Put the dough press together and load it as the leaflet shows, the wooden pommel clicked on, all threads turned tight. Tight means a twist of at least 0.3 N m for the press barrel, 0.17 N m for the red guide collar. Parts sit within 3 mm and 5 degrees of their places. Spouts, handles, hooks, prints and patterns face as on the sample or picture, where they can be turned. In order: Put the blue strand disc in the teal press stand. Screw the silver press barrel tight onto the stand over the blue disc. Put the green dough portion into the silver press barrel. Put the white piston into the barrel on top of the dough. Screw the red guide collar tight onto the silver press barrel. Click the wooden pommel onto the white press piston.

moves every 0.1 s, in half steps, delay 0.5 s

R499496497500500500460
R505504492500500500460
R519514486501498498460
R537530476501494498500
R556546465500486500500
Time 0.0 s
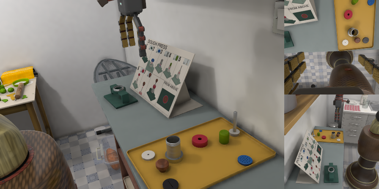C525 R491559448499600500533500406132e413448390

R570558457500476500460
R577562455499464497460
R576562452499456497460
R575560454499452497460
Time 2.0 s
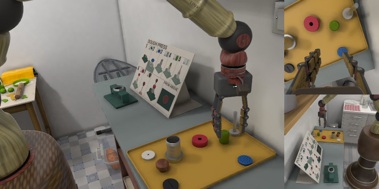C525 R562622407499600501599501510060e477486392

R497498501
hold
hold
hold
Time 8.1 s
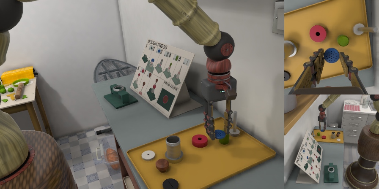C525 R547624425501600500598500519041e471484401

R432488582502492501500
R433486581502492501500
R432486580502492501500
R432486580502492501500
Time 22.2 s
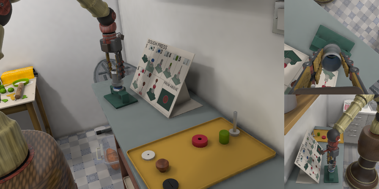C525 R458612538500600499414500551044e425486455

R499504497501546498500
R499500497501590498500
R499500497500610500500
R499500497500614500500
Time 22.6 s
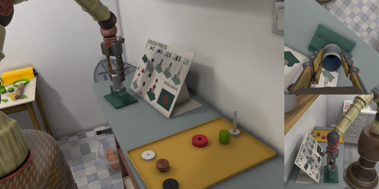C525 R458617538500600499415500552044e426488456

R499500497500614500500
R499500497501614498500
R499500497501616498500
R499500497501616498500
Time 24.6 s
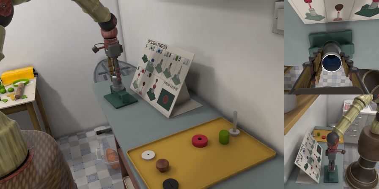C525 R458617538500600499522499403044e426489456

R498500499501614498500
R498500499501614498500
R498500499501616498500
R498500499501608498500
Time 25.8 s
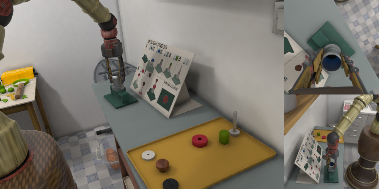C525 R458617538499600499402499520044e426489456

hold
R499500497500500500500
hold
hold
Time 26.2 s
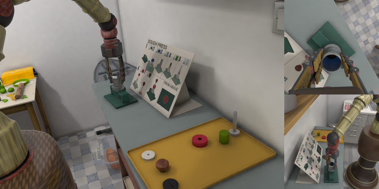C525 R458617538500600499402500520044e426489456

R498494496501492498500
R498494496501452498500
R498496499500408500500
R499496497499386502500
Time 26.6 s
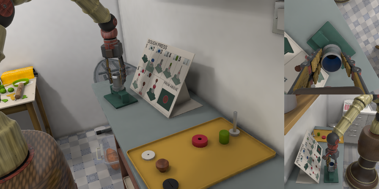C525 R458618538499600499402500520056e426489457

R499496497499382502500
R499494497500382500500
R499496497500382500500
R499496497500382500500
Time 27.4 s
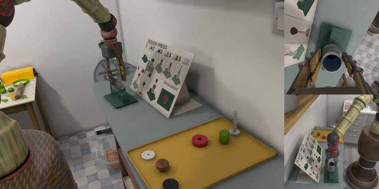C525 R458618538500600499458499409056e426489456

R497496498502384501500
R497496498499382502500
R499494497500382500500
R499496497500382500500
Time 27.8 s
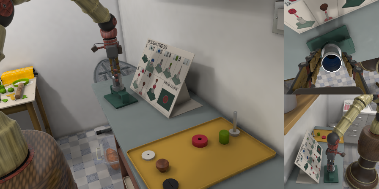C525 R458618538500600499534499406056e426489457

R499496497500390500478
R499496497500430500500
hold
hold
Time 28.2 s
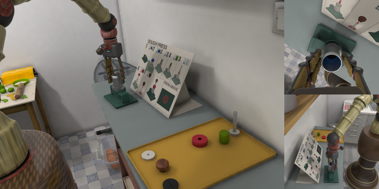C525 R458618538500600499597500476056e426489456

R497496498500500500500
hold
R499496497
hold
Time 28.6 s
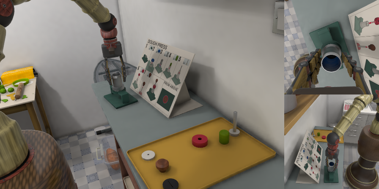C525 R458618538500600499598500518056e426489456

hold
hold
R499496497500508500500
R499496497500550500500
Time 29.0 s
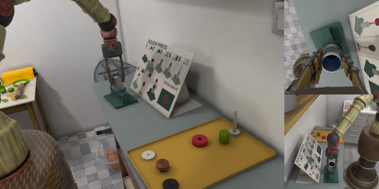C525 R458618538500600499598500518045e426489456

R499496497500594500500
R499496497501614498500
R499496497501616498500
R499496497501618498500
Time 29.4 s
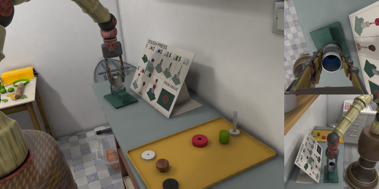C525 R458618538500600499599500516044e426489456

R499496497501618498500
R499496497501618498500
R499496497501618498500
R499496497499618497500
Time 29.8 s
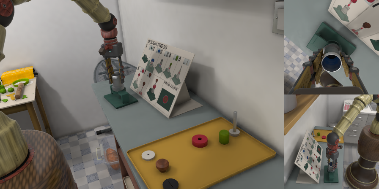C525 R458618538499600499575500434044e426489456

R499496497498618499500
R499496497500618500500
R499496497500620500500
R499496497501620498500
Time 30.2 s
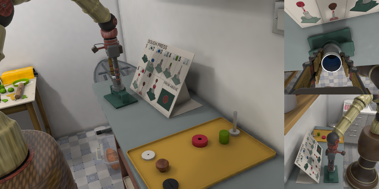C525 R458618538500600499508499400044e426489456

R499496497501618498500
R499496497501618498500
R499496497499610497512
R499496497499570497500
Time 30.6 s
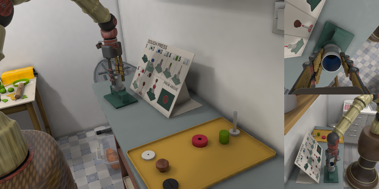C525 R458618538500600499421499439044e426489456

hold
R499496497501504498500
hold
hold
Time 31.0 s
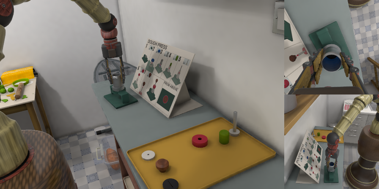C525 R458618538499600499400499509044e426489456

R497496498500490500500
R498496496500450500500
R499496497500406500500
R499496497500386500500
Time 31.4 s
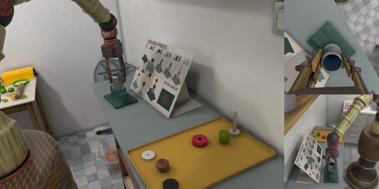C525 R458618538500600499402500521056e426489456

R499496497500382500500
R499496497500380500500
R499496497499380502500
R499496497499382502500
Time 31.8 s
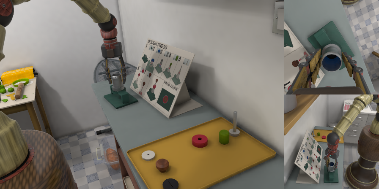C525 R458618538500600499403500474056e426489456

R499498497500382500500
R498496496500380500500
R498496496500380500500
R498496499500382500500
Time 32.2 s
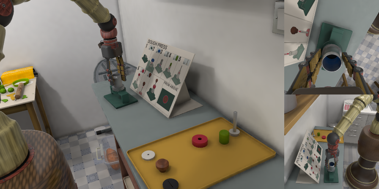C525 R458618538500600499449499414056e426489456

R499496497499382502500
R499496497499382502500
R499496497500382500500
R497496498500380500500
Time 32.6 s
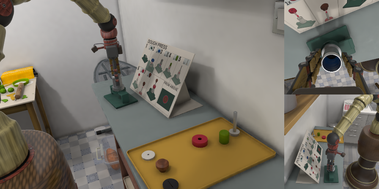C525 R458618538500600499535499406056e426489456

R497496498500388500478
R499496497500430500500
hold
hold
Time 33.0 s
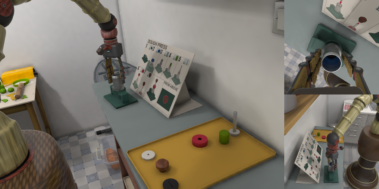C525 R458618538500600499598500478056e426489456

R499496497500500500500
hold
hold
hold
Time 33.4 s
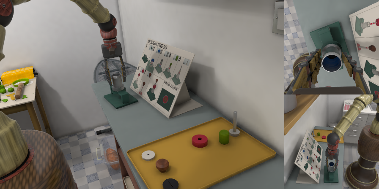C525 R458618538500600499598500520055e426489456

R499496497500508500500
R499496497500548500500
R499498497501592498500
R499498497501614498500
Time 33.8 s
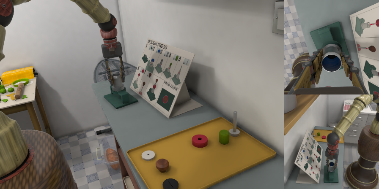C525 R458618538500600499598500520045e426489456

R499498497501616498500
R499498497501616498500
R499498497501616498500
R499500497501618498500
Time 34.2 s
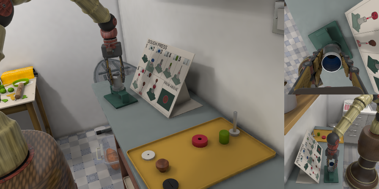C525 R458618538500600499599500486044e426489456

R499500497499618497500
R499500497499616497500
R499500497501616498500
R499500497501618498500
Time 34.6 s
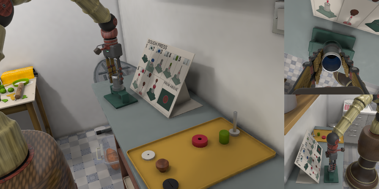C525 R458618538499600499553500415044e426489456

R499502497501618498500
R499502497501616498500
R499502497501612498500
R499502497501584498500
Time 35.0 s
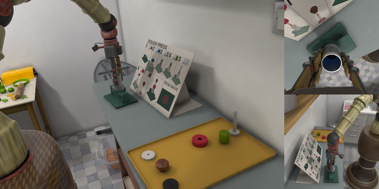C525 R458618538500600499459499409044e426489456

R499502497499554497500
R499502497498526499500
R498502499500510500500
hold
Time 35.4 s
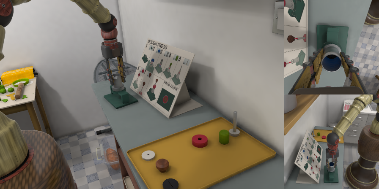C525 R458618538499600499408499461044e426490456

hold
R499502497500508500500
R499502497500516500500
Re505502510
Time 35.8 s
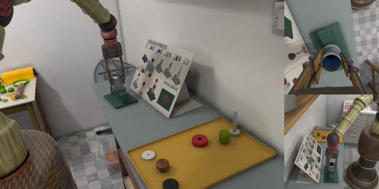C525 R458618538500600499401499484044e426490457

R499500497
hold
hold
R499500497501510498500
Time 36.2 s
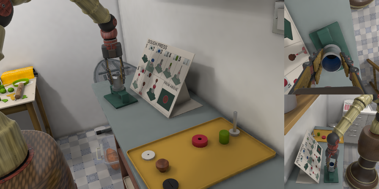C525 R458618538500600499400500490044e426490457

R499500497501516498500
R499500497500512500500
hold
hold
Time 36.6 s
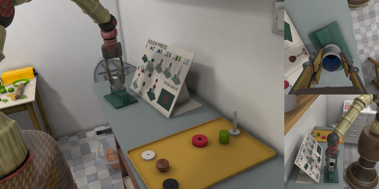C525 R458618538500600499400500491044e426489457

R500500496500510500500
R500500496500516500500
R500500496500514500500
hold
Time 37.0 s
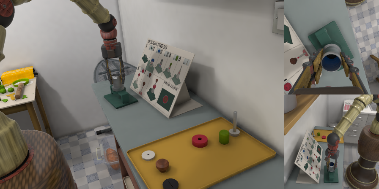C525 R458618538500600499400500498044e426489457

hold
R499500494500508500500
R499500494500514500500
R499498494500512500500
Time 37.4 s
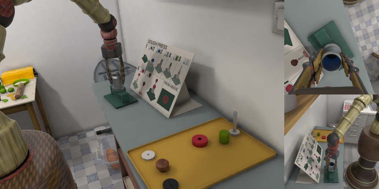C525 R458618538500600499400500505044e426489457

hold
hold
R499498494500502500512
R499498494500500500500
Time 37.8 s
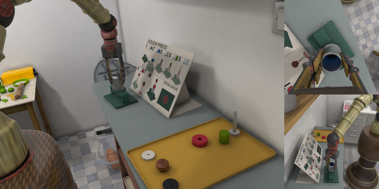C525 R458619538500600499400500510044e426489457

hold
hold
R499496497
hold
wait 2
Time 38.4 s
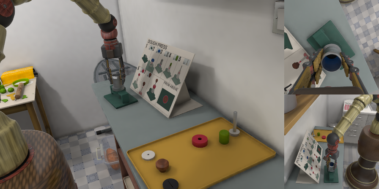C525 R458619538500600499401500511044e426489457

hold
hold
R498494496
hold
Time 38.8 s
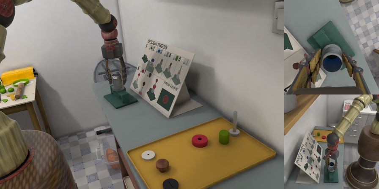C525 R458619538500600499401500511056e426489457

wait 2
R498480496
R498462496
R499446497501500498500
R499442494
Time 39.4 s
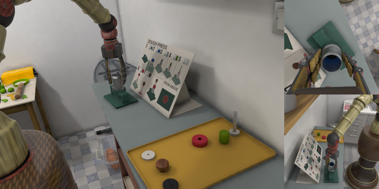C525 R458618538500600499401500511056e426489457

R508444488
R521456475500500500495
R545472453
R564486434
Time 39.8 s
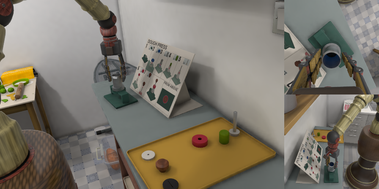C525 R458612538500600499401500511056e425486454

R573496424500498500500
R574500422
R574502422498496499500
R573500421498494499500
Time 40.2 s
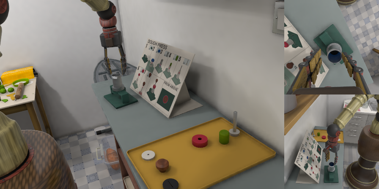C525 R463603533500600500401500511056e426480449

R574498422498494499500
R574498422500494500500
R573500421500494500500
R573500421498496499500
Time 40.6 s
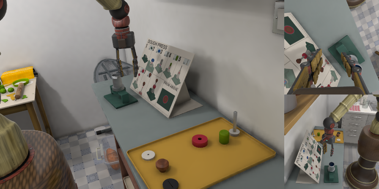C525 R479604517500600500400500509051e433477440

R573500421498496499500
R573500421498494499500
R570500417498494499500
R569500416499494497500
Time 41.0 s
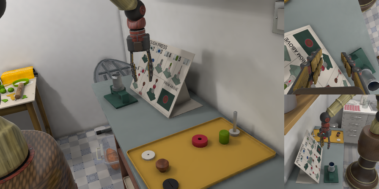C525 R498604498499600500400499504051e440475432

R567498415499494497500
R566496416498494499500
R564492415500494500500
R564490413
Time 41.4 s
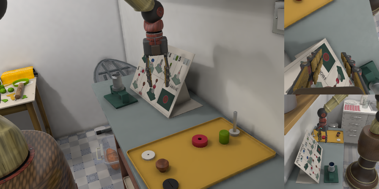C525 R511605483499600500400499501051e448475425

R561490409499496497500
R560494410498494499500
R562504416498494499500
R566520421498494499500
